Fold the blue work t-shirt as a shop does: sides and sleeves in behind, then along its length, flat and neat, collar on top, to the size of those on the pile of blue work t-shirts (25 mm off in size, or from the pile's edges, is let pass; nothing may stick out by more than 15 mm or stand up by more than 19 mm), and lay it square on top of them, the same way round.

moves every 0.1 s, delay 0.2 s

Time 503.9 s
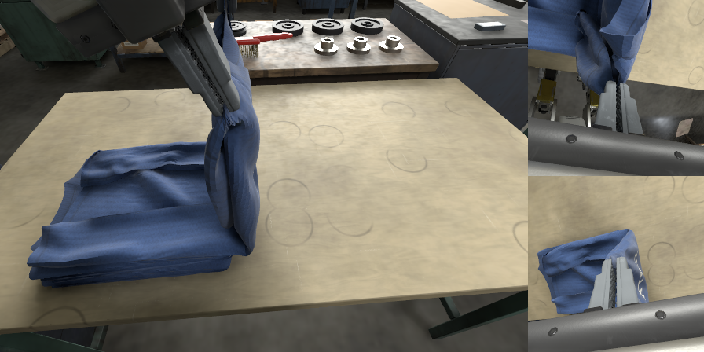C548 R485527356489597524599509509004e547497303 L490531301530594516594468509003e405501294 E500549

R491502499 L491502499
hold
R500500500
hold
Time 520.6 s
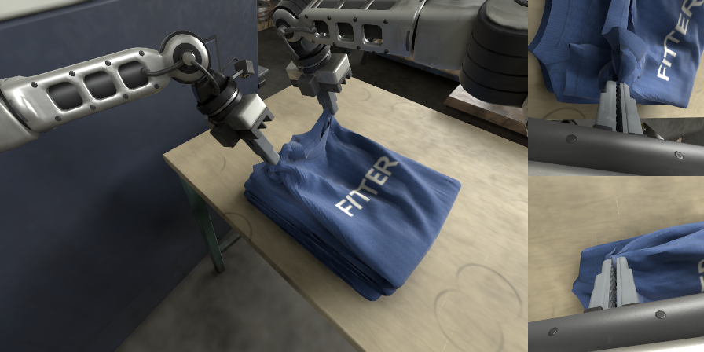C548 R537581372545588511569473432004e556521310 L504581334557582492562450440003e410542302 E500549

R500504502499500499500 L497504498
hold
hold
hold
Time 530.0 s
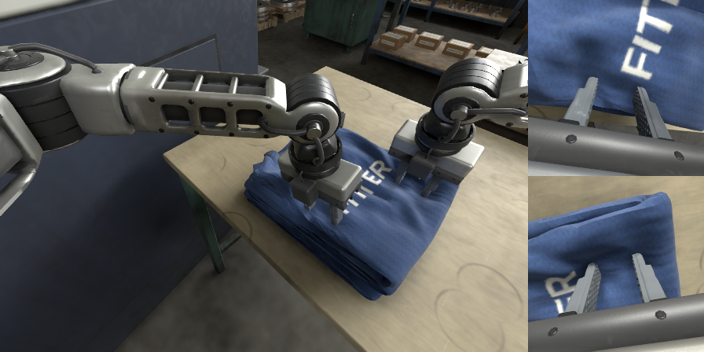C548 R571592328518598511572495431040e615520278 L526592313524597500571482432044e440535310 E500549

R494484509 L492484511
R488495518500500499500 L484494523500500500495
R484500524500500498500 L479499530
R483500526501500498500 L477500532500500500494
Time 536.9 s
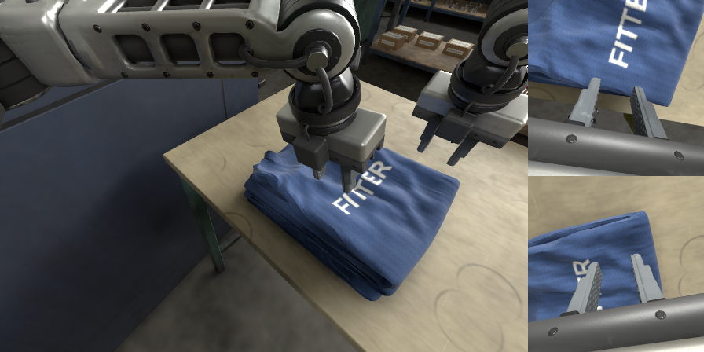C548 R572572328521596519572498431036e617513274 L527571311527596509572486432038e438522310 E500549

R515515503496500505500 L523513475497502508503
R510513504498500503500 L520514479499501505500
R506511505499500501500 L515516483
R503512505 L512518485
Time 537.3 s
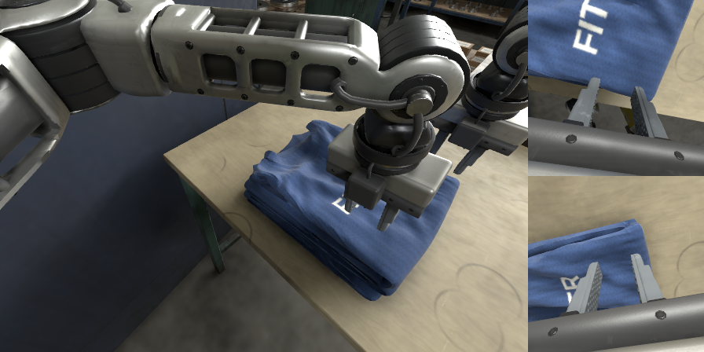C548 R579579330513598512572499431036e620517270 L537577300515599504572492431041e456522309 E500549

R502516505 L511521487
R502518503 L508523492
R500519501 L503523497
R499519500 L500521499
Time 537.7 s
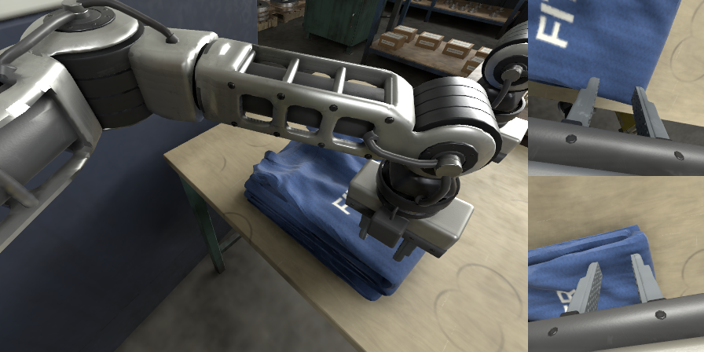C548 R581585332513598511573498431036e620519271 L543585294515599505572492431041e464525308 E500549

R500519500 L499518500
R500516500 L500515500499500500497
R500513500 L500511501
R500508500 L500507500500500500500
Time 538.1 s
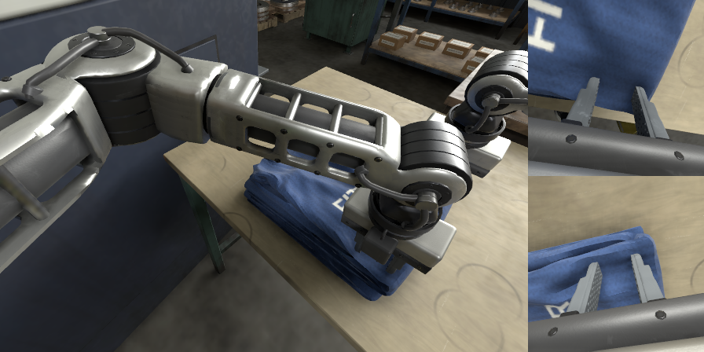C548 R581594332513598511573498431037e619522272 L543594293515599504572492431041e465530308 E500549

R501502500 L500502500
R501494500 L500493500
R501483500e501492497 L500483500
R500476500 L500476500500500500503
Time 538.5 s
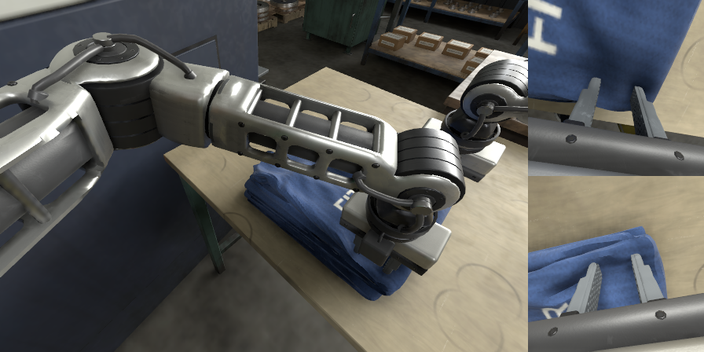C548 R581595332513598512573499431037e619523273 L543595294515599505572492432038e465531308 E500549

R498476501 L498476501
R488486511 L489486510500500499500
R477495522501500499500 L478495521501500498500
R471499526501500498500 L472500525502500498500
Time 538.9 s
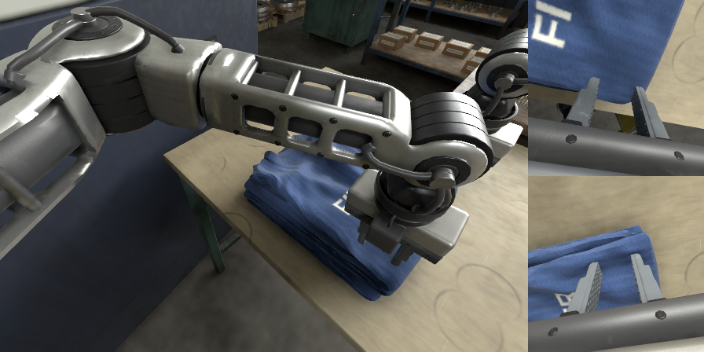C548 R580586333513598512573499431036e619520272 L542586294515599505572492431041e464527308 E500549

R472501524502500498500 L474501523502500498500
R483504514 L485504514501500498500
R495508505 L495509505501500499500
R501515501 L500515500
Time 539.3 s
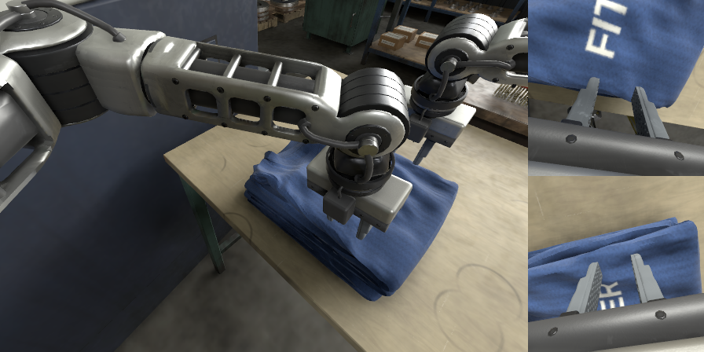C548 R569586343515598514573498431036e611518284 L531586304518598507572491431041e451526310 E500549

R501520500e498505503 L501519499
R500521500e498505503 L500520500
R500517500e498505503 L500518500500500500497e501506500
R500511499 L500511500
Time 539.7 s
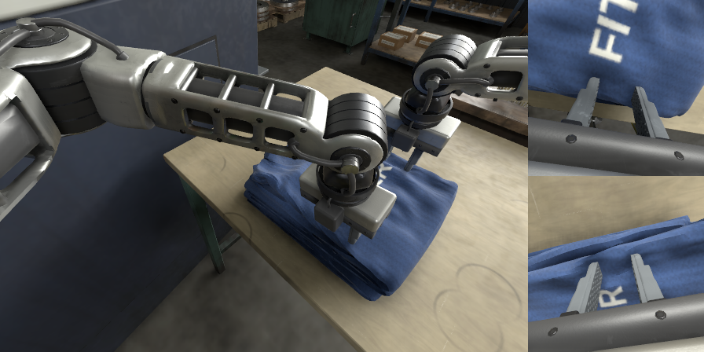C548 R568593343515598514573498431036e609519286 L531593305519598508572492431041e449529310 E500549

R500504499 L500503500
R501495500 L500494500
R500485500 L500483500
R500477499 L500477500
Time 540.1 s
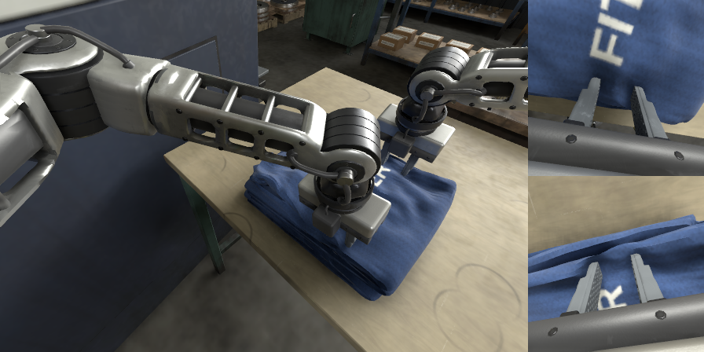C548 R568595344515598514572499431036e608521287 L531595305519598508572492431038e450530311 E500549

R498476501500500500494 L498476502500500499497
R490485508500500499500 L484485515501500499500
R480495516499500498487 L470495530502500498495
R475500519499500497500 L462500536503499496500
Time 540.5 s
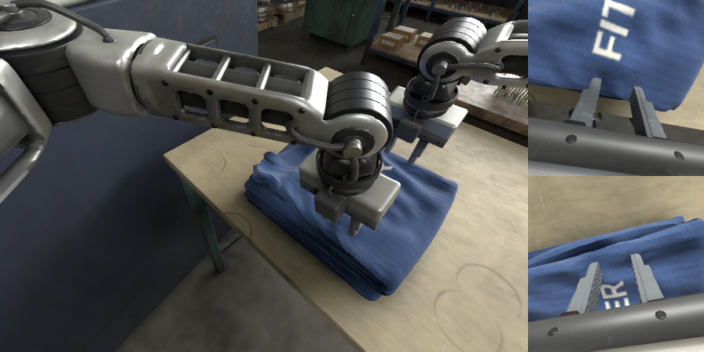C548 R567586344515598514573499431036e609518286 L529586306519598508572492431035e448526311 E500549

R477501518499500498485 L464501534503499495500
R486504510499500499500 L479504520502500497500
R495508503500500499500 L493509507502500499500
R501515500 L500515501501500500500
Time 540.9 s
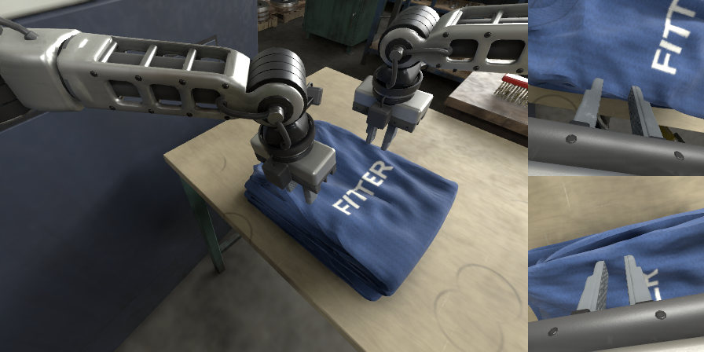C548 R558586351519597512572495431021e599517294 L514586320525596512572490432031e431527310 E500549

R501520500 L500520500
R500521501 L501521500
R500517500 L500517500500500500497
R500511499 L500510500500500500490
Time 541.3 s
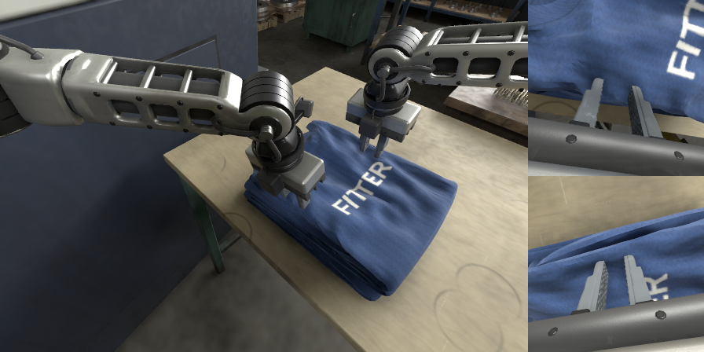C548 R557593352519597513572494431022e597520296 L514593321525596513572490431031e429530309 E500549

R500505499 L500503500500500500505
R501496500e500494499 L501493499500500500509
R500485499 L500483500
R500477499 L500476501
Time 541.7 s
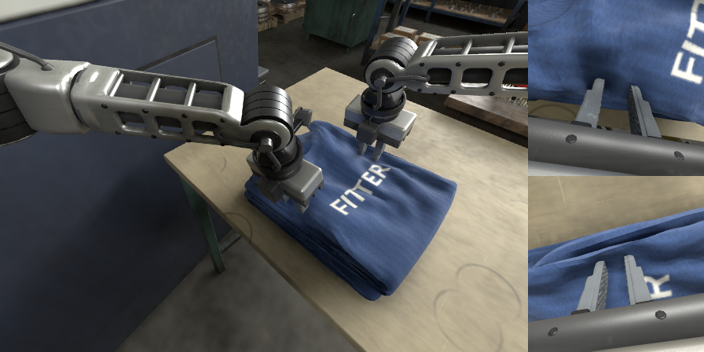C548 R557595352519597513572495431022e597521297 L514595321525596513572491431034e429532309 E500549

R498476502500500500504 L499476502499500500496
R487485512500500499500 L497485511500500499497
R475495523500500498505 L494495522501500497496
R470500528499500497500 L492499527501499495500e489501497
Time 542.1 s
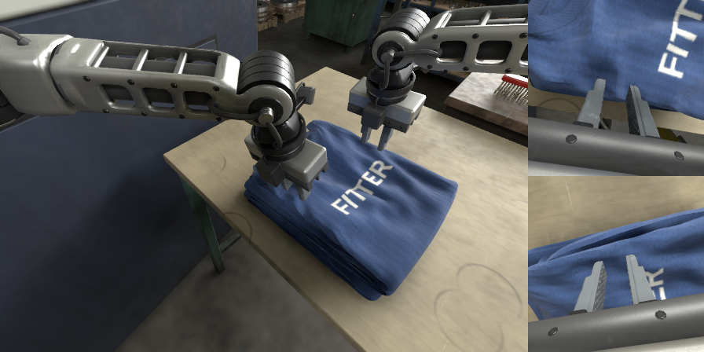C548 R556586353519597513572495431025e597517296 L514586322525596513572490431027e428528309 E500549

R472501526500500497500 L492500526501499495500
R482504515500500498500 L496503516501500497500
R494508506 L499508505
R501515501 L501515500
